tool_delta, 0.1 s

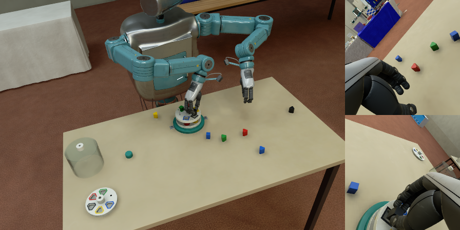R 14 839 1033, 0 100 0, -69 0 -73, 14, tips 15 31 124, 24 60 126, 6 61 125. L 261 829 1083, 0 100 0, -9 0 100, 29, tips 15 -25 124, 24 -69 125, 6 -69 125. Base. Camera 941, -7 64 77, 99 10 0

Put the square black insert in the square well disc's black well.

R500500500500500500486t500503499i500498499m500499499 L500500500500500500499t500500500i500500500m500500500 B500500500
